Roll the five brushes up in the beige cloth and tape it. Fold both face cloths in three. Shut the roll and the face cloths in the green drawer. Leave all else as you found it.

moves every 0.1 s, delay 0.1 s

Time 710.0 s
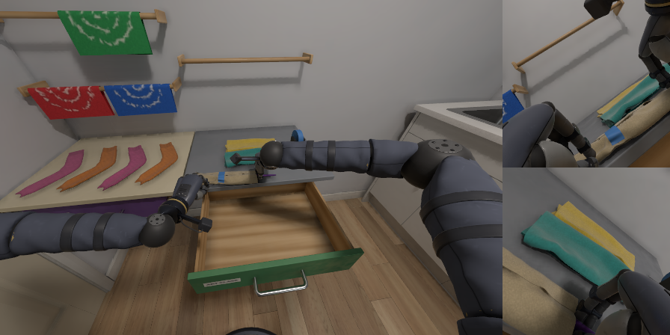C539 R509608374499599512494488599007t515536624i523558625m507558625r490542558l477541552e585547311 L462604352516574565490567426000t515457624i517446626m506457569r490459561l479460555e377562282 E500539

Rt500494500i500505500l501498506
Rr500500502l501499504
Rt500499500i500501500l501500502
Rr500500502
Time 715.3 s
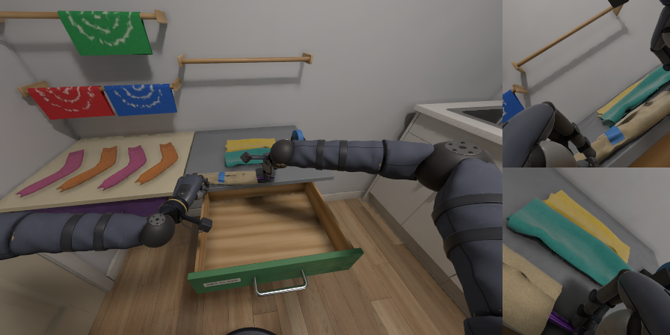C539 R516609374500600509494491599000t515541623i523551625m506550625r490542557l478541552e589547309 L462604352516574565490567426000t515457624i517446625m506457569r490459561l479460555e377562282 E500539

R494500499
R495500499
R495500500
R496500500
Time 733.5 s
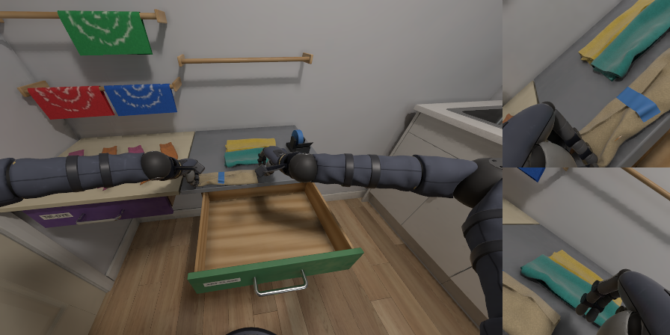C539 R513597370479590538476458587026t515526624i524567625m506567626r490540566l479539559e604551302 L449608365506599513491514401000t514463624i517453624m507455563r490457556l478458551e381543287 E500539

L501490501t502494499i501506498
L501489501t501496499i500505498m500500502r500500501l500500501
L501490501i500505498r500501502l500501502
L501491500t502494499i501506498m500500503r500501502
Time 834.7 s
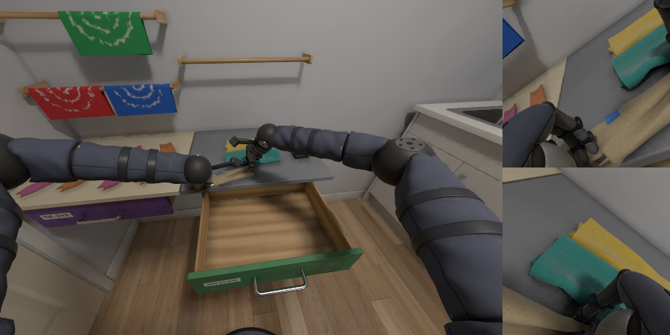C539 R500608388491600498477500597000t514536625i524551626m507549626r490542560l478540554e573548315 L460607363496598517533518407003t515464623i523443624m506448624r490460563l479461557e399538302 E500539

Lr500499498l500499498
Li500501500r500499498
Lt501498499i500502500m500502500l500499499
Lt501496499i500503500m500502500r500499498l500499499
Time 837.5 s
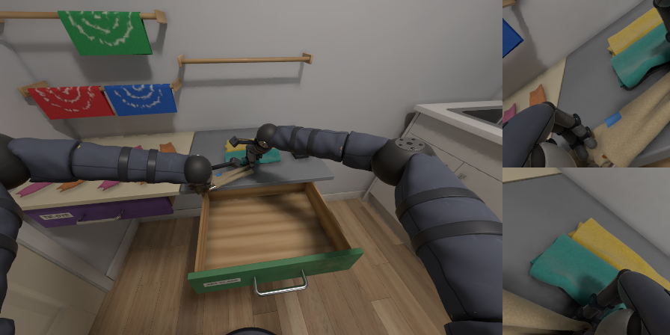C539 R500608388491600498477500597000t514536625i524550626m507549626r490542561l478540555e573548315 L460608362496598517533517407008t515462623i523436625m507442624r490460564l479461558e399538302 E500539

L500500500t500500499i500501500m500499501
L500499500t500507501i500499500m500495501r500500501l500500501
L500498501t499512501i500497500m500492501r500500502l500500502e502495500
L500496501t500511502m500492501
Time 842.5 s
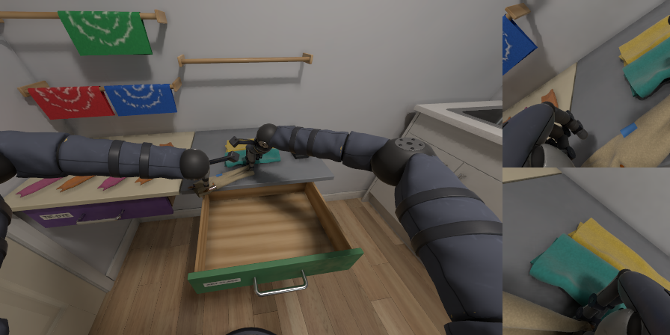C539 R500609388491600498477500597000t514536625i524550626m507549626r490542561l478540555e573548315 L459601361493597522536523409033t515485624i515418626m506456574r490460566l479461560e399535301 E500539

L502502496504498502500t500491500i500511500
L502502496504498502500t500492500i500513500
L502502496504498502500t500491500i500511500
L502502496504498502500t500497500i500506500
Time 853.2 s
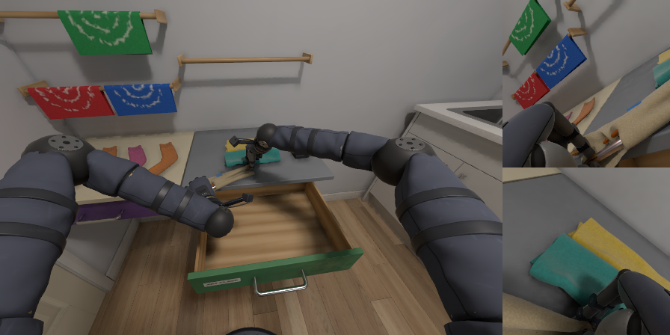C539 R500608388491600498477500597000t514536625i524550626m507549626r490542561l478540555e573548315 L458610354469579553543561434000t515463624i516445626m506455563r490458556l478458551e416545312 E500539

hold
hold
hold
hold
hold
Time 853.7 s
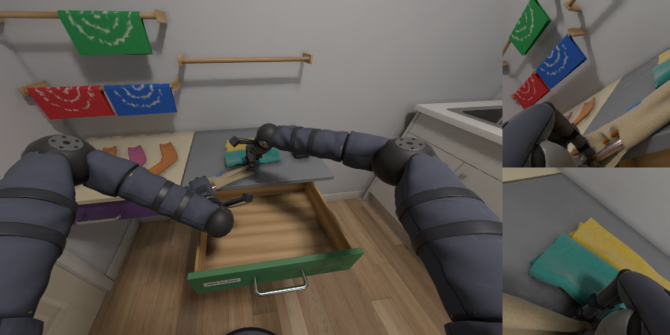C539 R500608388491600498477500597000t514536625i524550626m507549626r490542561l478540555e573548315 L458610354469579553543561434000t515463624i516445626m506455563r490458556l478458551e416545312 E500539

hold
L499499500
R502500500 L498499499501501500500
R504500500 L497499499501502500500
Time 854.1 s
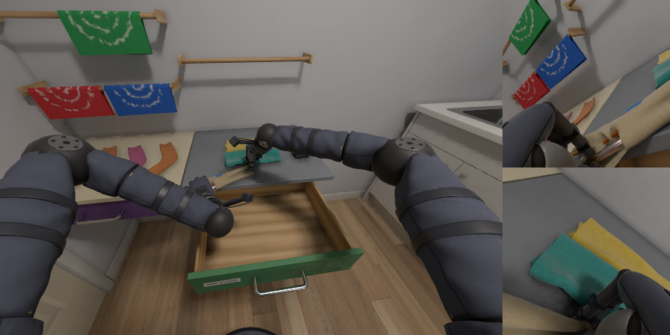C539 R500608388491600498477500597000t514536625i524550626m507549626r490542561l478540555e573548315 L458610354469579553543561434000t515463624i516445626m506455563r490458556l478458551e416545312 E500539

R505499500 L495498499500502500500
R506499500 L494497499500502501500e494492497
R507499501 L494497499500503501500
R508500501 L494498499500503500500
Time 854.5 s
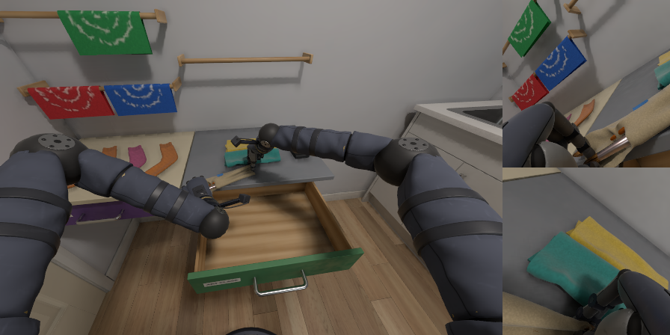C539 R502608387491600498477500597000t514536625i524550626m507549626r490542561l478540555e575548314 L456609353471578555540562433000t515463624i516445626m506455563r490458556l478458551e413542310 E500539

R507500501499500500500 L494498500500503500500
R507500501 L495498500499503500500
R508500500500501500500 L495498501499502499500
R509500500500502500500 L495497502500502499500
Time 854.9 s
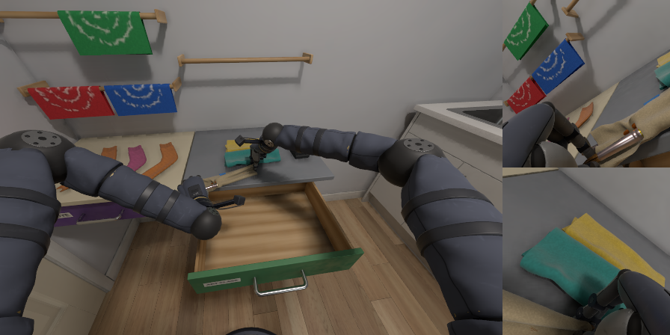C539 R505608388491600497477500597000t515536625i524550626m507549626r490542561l478540555e577548314 L453608353473579555538561430000t515463625i516445626m506455563r490458556l478458551e409541308 E500539

R508499500 L496497502500503500500
R508500500500501499500 L496498502499503500500
R508500501 L496498502499503500500
R507500500500501500500 L496498502499503499500t501495499i501504499r499499500
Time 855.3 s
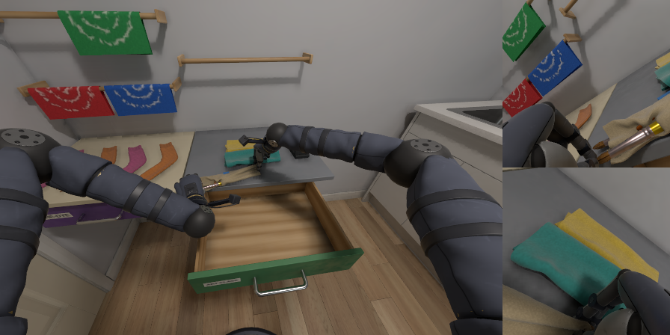C539 R509608388492600498479500598000t515536625i524550626m507549626r490542561l478540555e579548313 L452607355476580556535560429000t515458623i517450624m506455562r490458556l478458551e406539306 E500539

R507499500500502500500 L496498502499502499500t500501501i500499501m500501512r500502510l501503509e489501494
R507500500 L497498502499502500500t500499501i500501501e488504494
R506500500500501500500 L497498502499502500500t500499500e488505494
R505500500 L498499502500502500500t501493498i501508497m500500501r500499500l500499500e489506495
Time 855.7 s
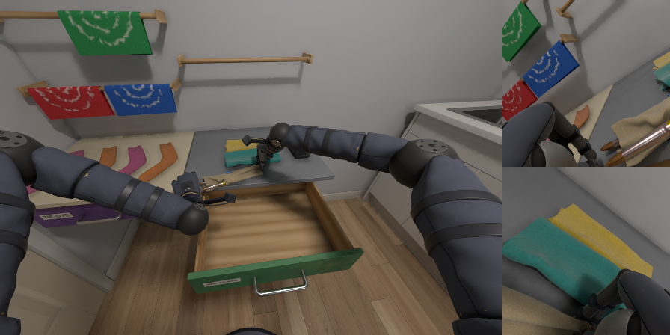C539 R512608388492600498481501598000t515537625i524550626m507549626r490542561l478540555e581548313 L450606355478581555533559426000t515460625i517447626m506457573r490460565l479461559e401540304 E500539

R503499500 L499499501t501488496i501512496m500500497r500500497l500500497e493505497
Lt501489496l501500497
Lt501495499i501504499m500500497r500500497l501500498
Lm500500497r500500497l500500498
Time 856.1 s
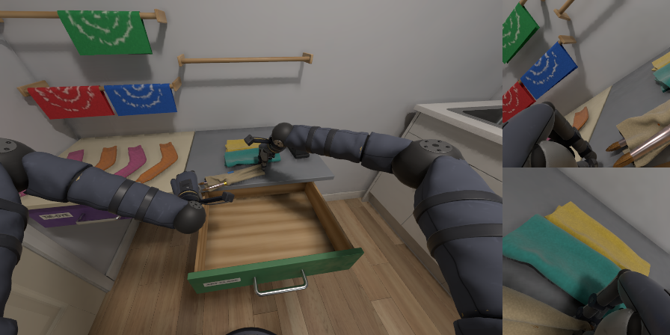C539 R513608388492600498482500598000t515537625i524550626m507549626r490542561l478540555e582548312 L450606356479581556532559426000t514459624i517449625m506456571r490460563l479461557e399541303 E500539

Lt501496499m500500497r500499498l500499498
Lt501495498
hold
hold
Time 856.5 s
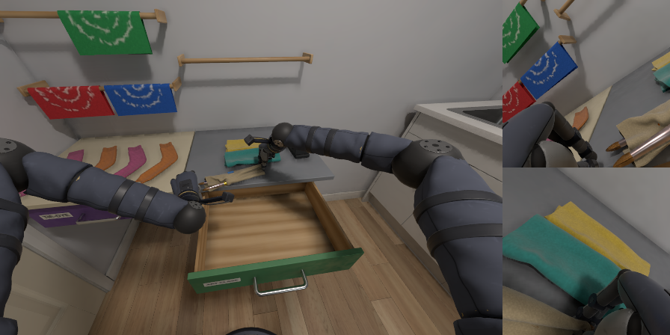C539 R513608388492600498482501598000t515537625i524550626m507549626r490542561l478540555e582548312 L450606356479581556532559426000t514460625i517449626m506456568r490459560l479460555e399541303 E500539

Li501503499
hold
Lt501496498
Lt501497499i500501500m500500501r499500501l500500501
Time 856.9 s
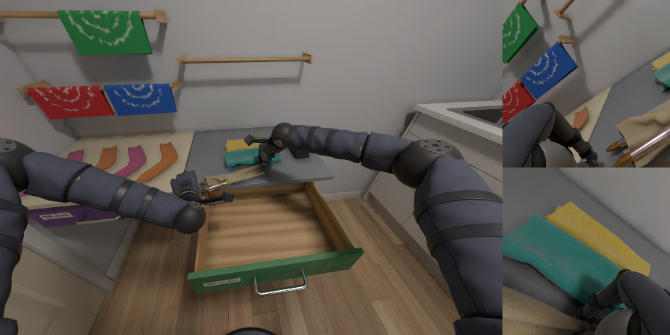C539 R513608388492600498482500598000t515537625i524550626m507549626r490542561l478540555e582548312 L450606356479581556532559426000t514460624i518450625m506456568r491459560l479460555e399541303 E500539

Lm500500502r499500502l500501502
Lt500494498i500502499
Lr500499500l501500500
Lm500500499r500500499l500500499
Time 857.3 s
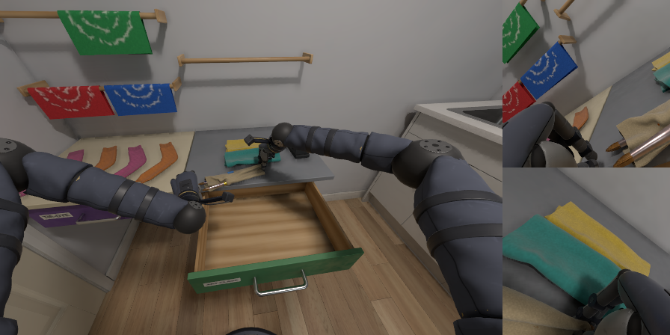C539 R513608388492600498482501598000t515537625i524550626m507549626r490542561l478540555e582548312 L450606356479581556532559426000t514459624i517448626m506456570r490459562l479460556e399541303 E500539

Lt501496499
Lr500500499l500500499
hold
hold
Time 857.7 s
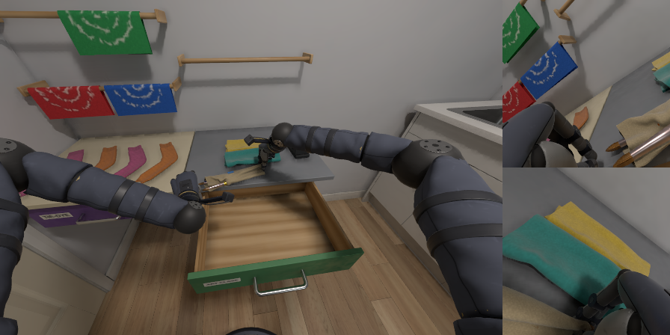C539 R513608388492600498482501598000t515537625i524550626m507549626r490542561l478540555e582548312 L450606356479581556532559426000t514459624i517448626m506456569r490459561l478460555e399541303 E500539

hold
hold
Li501503499
hold
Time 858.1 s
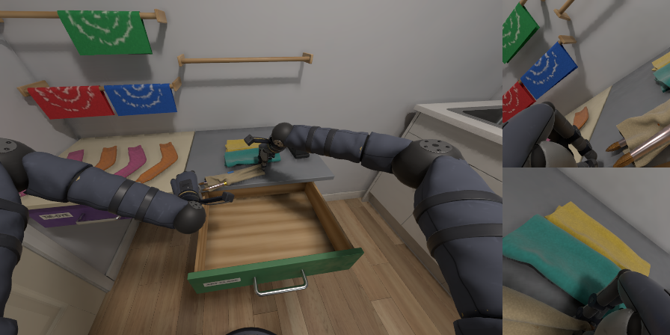C539 R513608388492600498482501598000t515537625i524550626m507549626r490542561l478540555e582548312 L450606356479581556532559426000t514459624i518448626m506456569r490459561l479460555e399541303 E500539

hold
hold
Lt500497499
hold
hold
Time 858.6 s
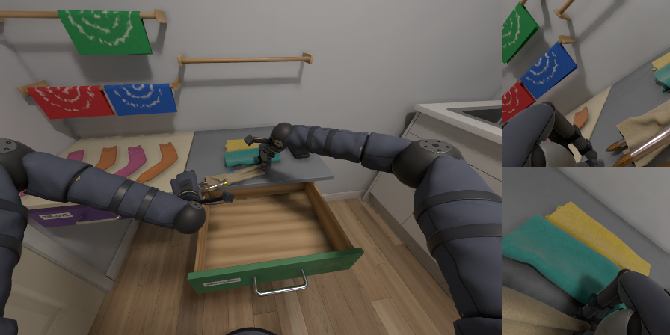C539 R513608388492600498482501598000t515537625i524550626m507549626r490542561l478540555e582548312 L450606356479581556532559426000t514459624i518448626m506456569r490459561l479460555e399541303 E500539

hold
Li500503499
hold
hold
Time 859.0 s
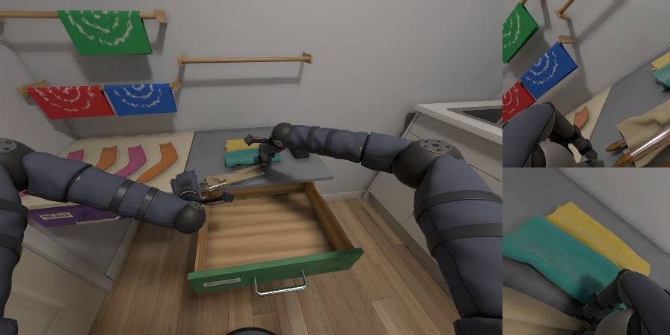C539 R513608388492600498482501598000t515537625i524550626m507549626r490542561l478540555e582548312 L450606356479581556532559426000t514459624i518448626m506456569r490459561l479460555e399541303 E500539

hold
hold
hold
hold
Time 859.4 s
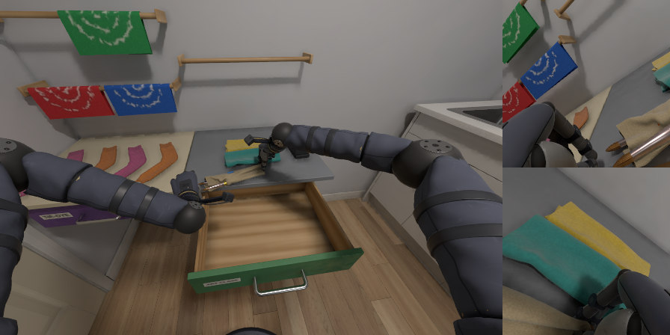C539 R513608388492600498482501598000t515537625i524550626m507549626r490542561l478540555e582548312 L450606356479581556532559426000t514459624i518448626m506456569r490459561l479460555e399541303 E500539

hold
hold
hold
hold
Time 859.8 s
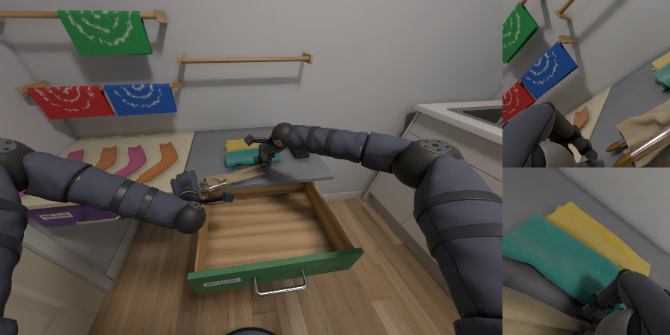C539 R513608388492600498482501598000t515537625i524550626m507549626r490542561l478540555e582548312 L450606356479581556532559426000t514459624i518448626m506456569r490459561l479460555e399541303 E500539

hold
hold
hold
hold
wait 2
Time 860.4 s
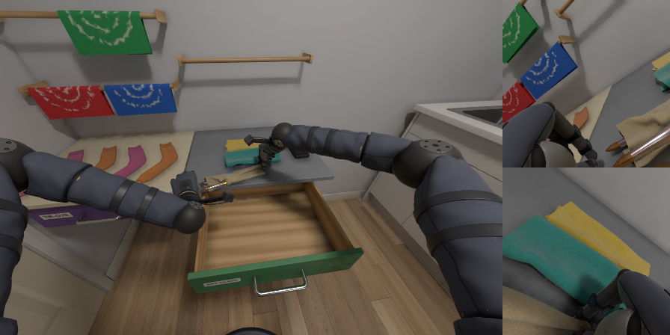C539 R513608388492600498482501598000t515537625i524550626m507549626r490542561l478540555e582548312 L450606356479581556532559426000t514459624i518448626m506456569r490459561l479460555e399541303 E500539

hold
hold
hold
hold
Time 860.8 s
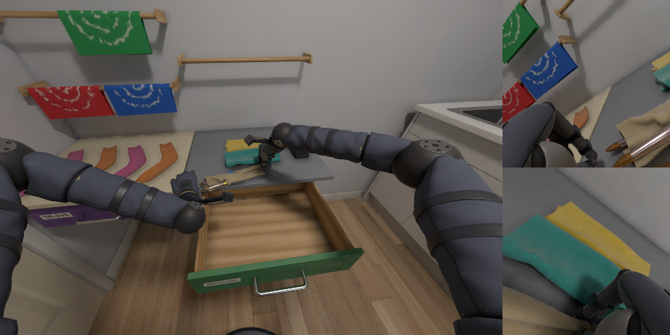C539 R513608388492600498482501598000t515537625i524550626m507549626r490542561l478540555e582548312 L450606356479581556532559426000t514459624i518448626m506456569r490459561l479460555e399541303 E500539

hold
hold
hold
hold
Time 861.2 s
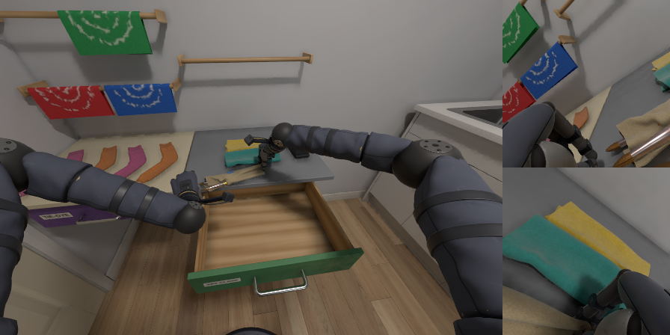C539 R513608388492600498482501598000t515537625i524550626m507549626r490542561l478540555e582548312 L450606356479581556532559426000t514459624i518448626m506456569r490459561l479460555e399541303 E500539

hold
hold
hold
hold
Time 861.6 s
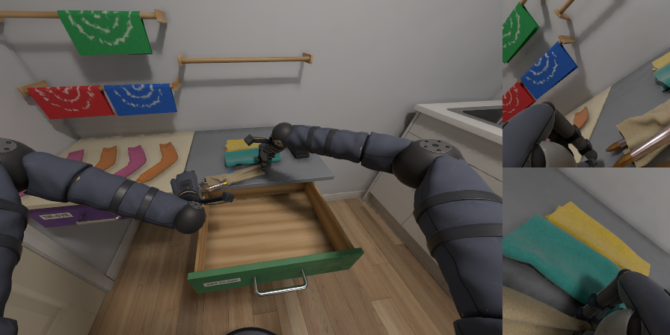C539 R513608388492600498482501598000t515537625i524550626m507549626r490542561l478540555e582548312 L450606356479581556532559426000t514459624i518448626m506456569r490459561l479460555e399541303 E500539

hold
hold
hold
hold
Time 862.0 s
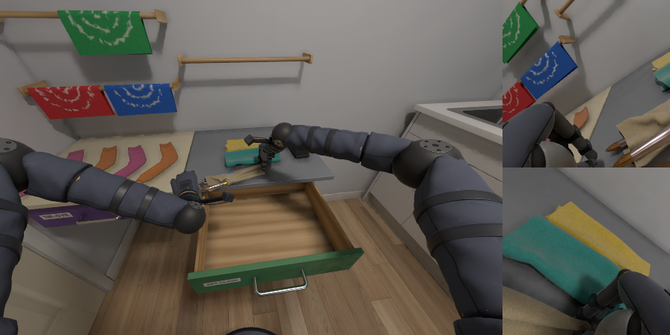C539 R513608388492600498482501598000t515537625i524550626m507549626r490542561l478540555e582548312 L450606356479581556532559426000t514459624i518448626m506456569r490459561l479460555e399541303 E500539

hold
hold
hold
hold
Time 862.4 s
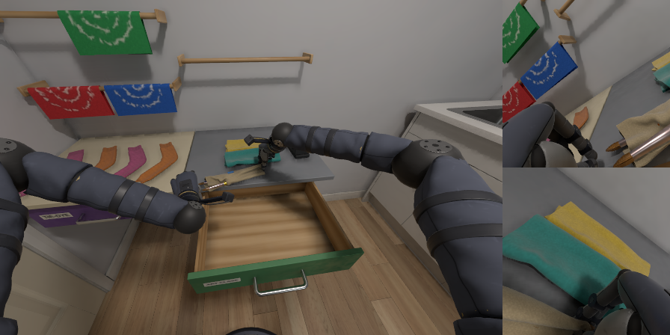C539 R513608388492600498482501598000t515537625i524550626m507549626r490542561l478540555e582548312 L450606356479581556532559426000t514459624i518448626m506456569r490459561l479460555e399541303 E500539

hold
hold
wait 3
Lt500498498
hold
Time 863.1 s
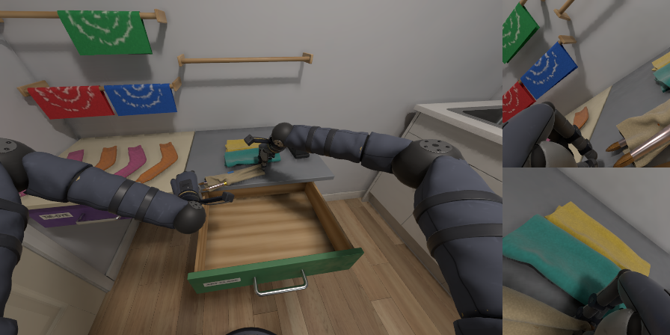C539 R513608388492600498482501598000t515537625i524550626m507549626r490542561l478540555e582548312 L450606356479581556532559426000t514459624i518448626m506456569r490459561l479460555e399541303 E500539

hold
hold
hold
hold
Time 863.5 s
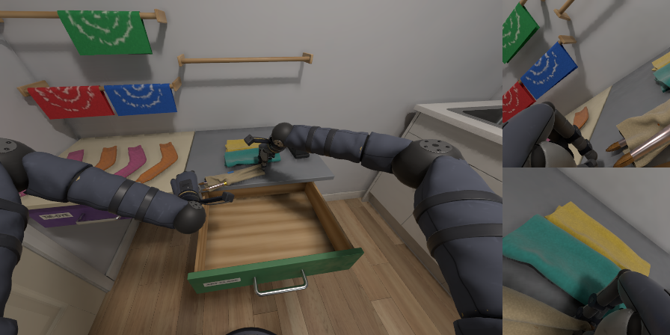C539 R513608388492600498482501598000t515537625i524550626m507549626r490542561l478540555e582548312 L450606356479581556532559426000t514460623i518448626m506456569r490459561l479460555e399541303 E500539

Lt501497499
hold
hold
Lt500496500
hold
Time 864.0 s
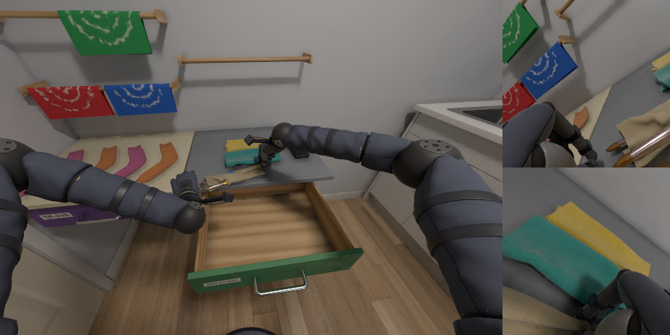C539 R513608388492600498482501598000t515537625i524550626m507549626r490542561l478540555e582548312 L450606356479581556532559426000t514460623i518448626m506456569r490459561l479460555e399541303 E500539

hold
hold
hold
hold
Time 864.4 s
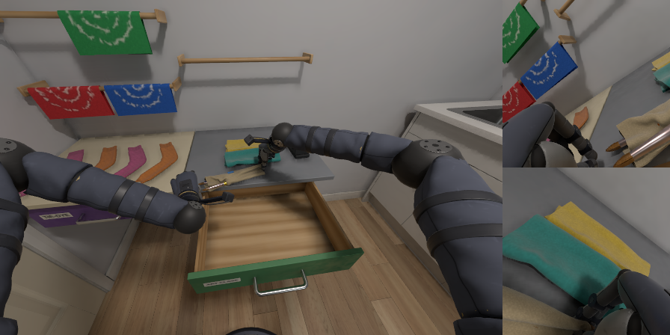C539 R513608388492600498482501598000t515537625i524550626m507549626r490542561l478540555e582548312 L450606356479581556532559426000t514459624i518448626m506456569r490459561l479460555e399541303 E500539

hold
hold
hold
hold
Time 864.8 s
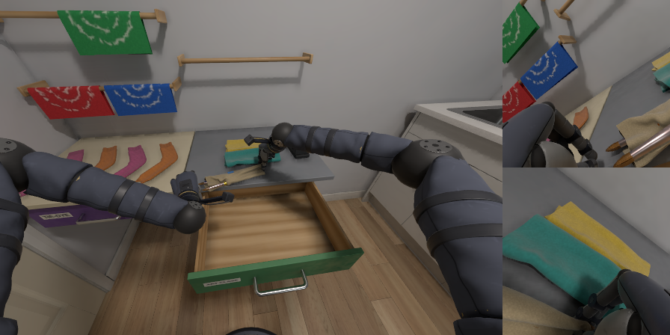C539 R513608388492600498482501598000t515537625i524550626m507549626r490542561l478540555e582548312 L450606356479581556532559426000t514459624i518448626m506456569r490459561l479460555e399541303 E500539

hold
hold
hold
hold
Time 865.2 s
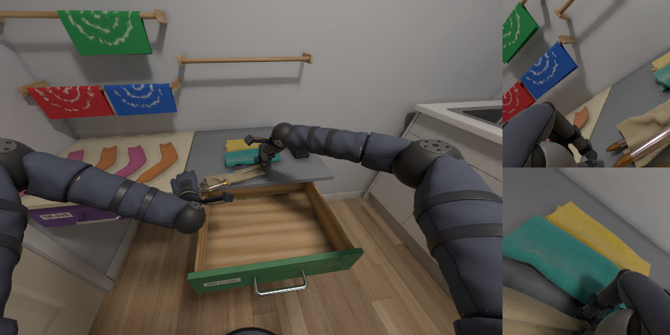C539 R513608388492600498482501598000t515537625i524550626m507549626r490542561l478540555e582548312 L450606356479581556532559426000t514459624i518448626m506456569r490459561l479460555e399541303 E500539

hold
hold
hold
hold
hold
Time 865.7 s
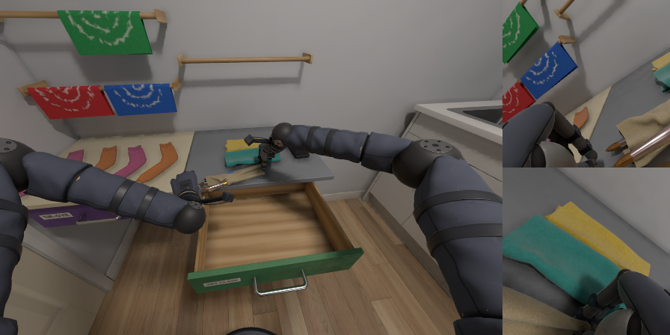C539 R513608388492600498482501598000t515537625i524550626m507549626r490542561l478540555e582548312 L450606356479581556532559426000t514459624i518448626m506456569r490459561l479460555e399541303 E500539

hold
hold
hold
hold
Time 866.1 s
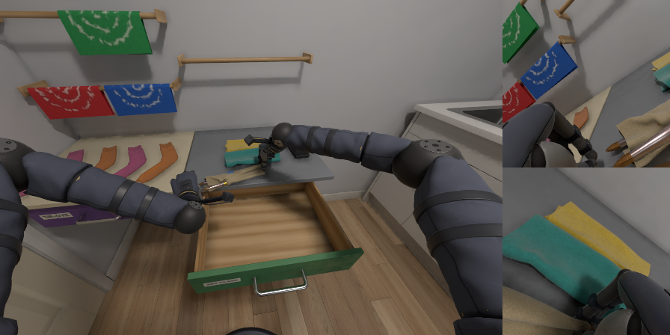C539 R513608388492600498482501598000t515537625i524550626m507549626r490542561l478540555e582548312 L450606356479581556532559426000t514459624i518448626m506456569r490459561l479460555e399541303 E500539

hold
hold
Li501502499
Lt500502500i500497501m500500503
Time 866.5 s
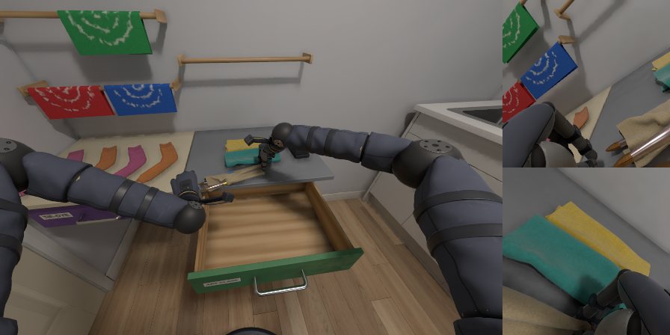C539 R513608388492600498482501598000t515537625i524550626m507549626r490542561l478540555e582548312 L450606356479581556532559426000t514459624i518448626m506456569r490459561l479460555e399541303 E500539

Lt500516503i500484504m499501518
Lt498537503i501466503m498479546r500500502l500500501
Lt501543500i505454498m499454551r500501504l501501502
Lt502535496i506466496m501445533r500501505l500501504
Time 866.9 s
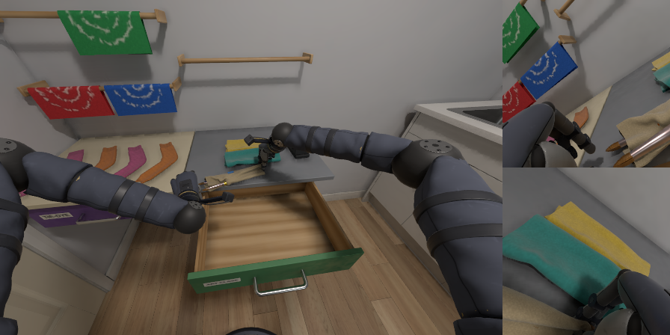C539 R513608388492600498482501598000t515537625i524550626m507549626r490542561l478540555e582548312 L450606356479581556532559426033t513484628i519422629m505449605r490459562l478460556e399541303 E500539

Lt502522495r500501503
Li502492497m501480500r500500502l500500502
Lt500505499m500489500
Li500495498m500493500
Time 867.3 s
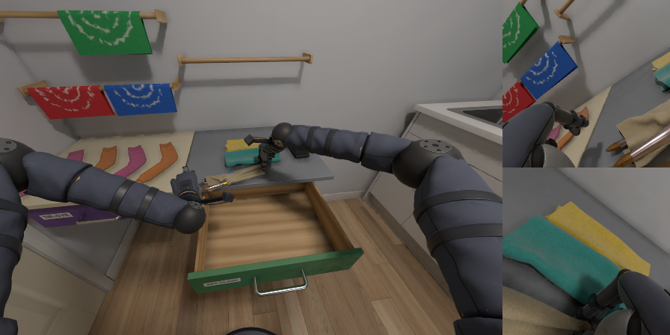C539 R513608388492600498482501598000t515537625i524550626m507549626r490542561l478540555e582548312 L450606356479581556532559426096t515513623i524398626m506399625r490460566l478461559e399541303 E500539

Lt500485502i500506500m500512500
L501500500t500488502i500509500m500512500
L503500499t500487501i500510500m500512500
L504500499501499501500t500489500i500509499m500512500
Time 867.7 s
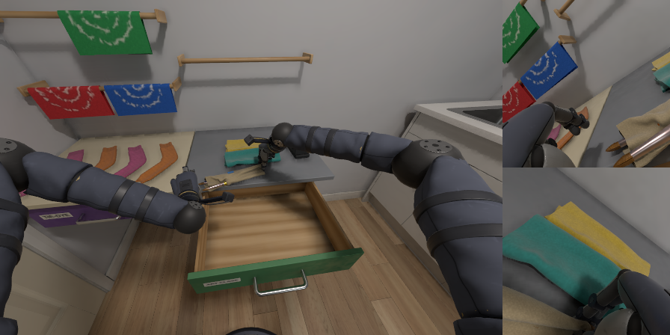C539 R513608388492600498482501598000t515537625i524550626m507549626r490542561l478540555e582548312 L450606356479580556532559426080t515501625i524406626m506406625r490460566l479461559e400541303 E500539

L504500499t500489500i500510500m500512500
L505499499501499501500t500489500i500511500m500512500
L505499498t500489500i500512500m500512500
L505500498501499501500t500490500i500512500m500512500
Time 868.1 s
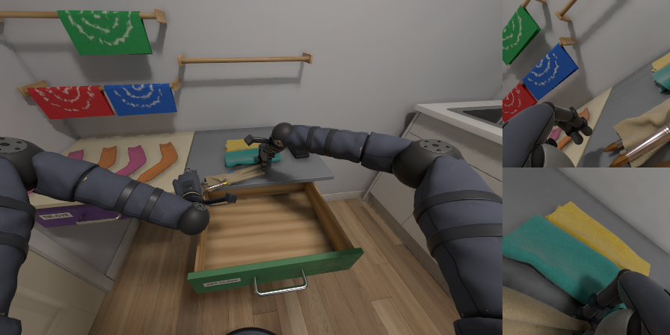C539 R513608388492600498482501598000t515537625i524550626m507549626r490542561l478540555e582548312 L452606355477579556532561427053t515488625i524418626m506421625r490460566l479461559e403542305 E500539

L505500499t500491500i500512500m500511500
L506500499501499500500t500490500i500505500m500505500
L505500499501499501500t500496500i500505500m500503500
L505500499501499501500t500495500i500503500
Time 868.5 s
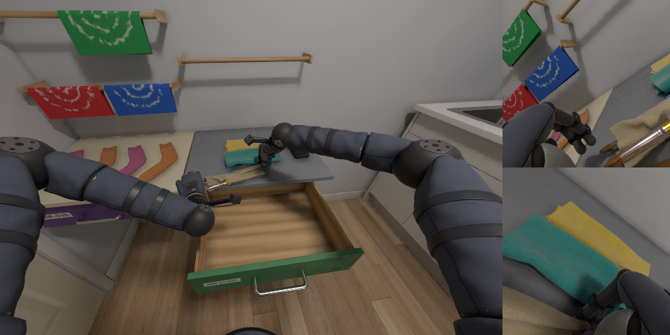C539 R513608388492600498482501598000t515537625i524550626m507549626r490542561l478540555e582548312 L454606355476579557533562429030t515476625i524430626m506432625r490460566l479461559e405543307 E500539

L505500499501499501500t500497499m500503499r500500499
L505500498501499501500t500492498i500505499m500504499r500500497l500499498
L505500498501499501500t500499500i500501500m501500500r500499500l501500500
L506500498m500498501r500500501
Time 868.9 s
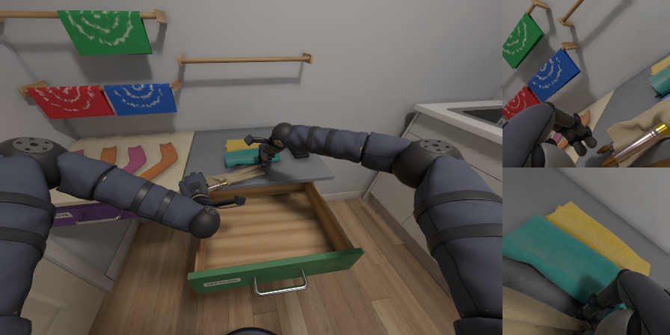C539 R513608388492600498482501598000t515537625i524550626m507549626r490542561l478540555e582548312 L456606354474577558533563430020t515470624i524435625m506436625r490460565l478461558e408544309 E500539

L506500499501499500500l500500501
L505500499502499501500i500499500m500499500
L505500499501499501500e509500504
L505500499501499501500e509499504
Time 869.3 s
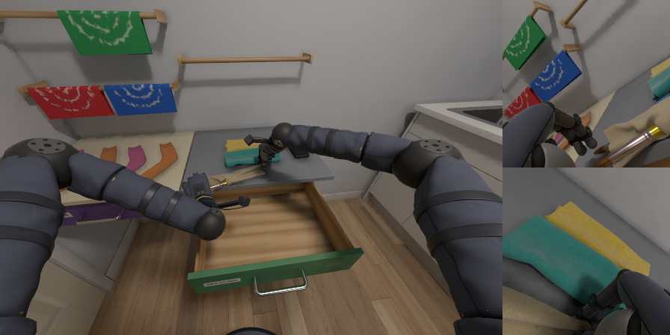C539 R513608388492600498482501598000t515537625i524550626m507549626r490542561l478540555e582548312 L459606354472576559533565432024t515473625i524434626m506434625r490460566l478461559e412545310 E500539

L505500498501499501500
L505500498501499501500
L505500499
L505500500501499500500
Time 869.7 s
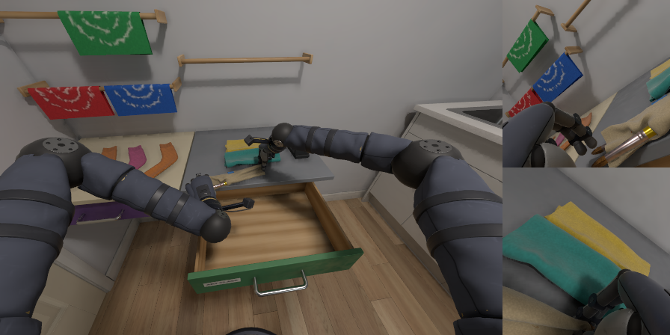C539 R513608388492600498482500598000t515537625i524550626m507549626r490542561l478540555e582548312 L460606353471575559533566433024t515473625i524434625m506434625r490460566l478461559e414546311 E500539

L505500501
L506500502
L506501503
L505501503
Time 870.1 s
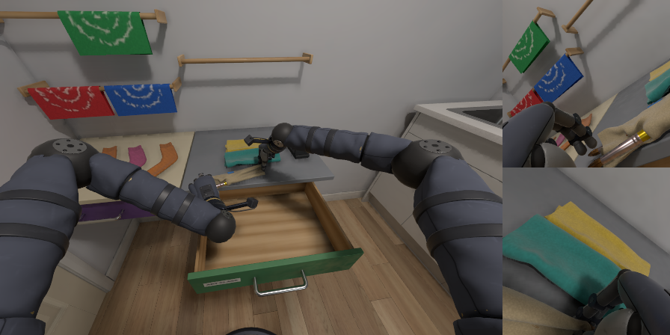C539 R513608388492600498482501598000t515537625i524550626m507549626r490542561l478540555e582548312 L463606354470574560534567434024t515473625i524434625m506434625r490460566l478461559e417547313 E500539

L505501503
L506501504
L506501504
L506501503
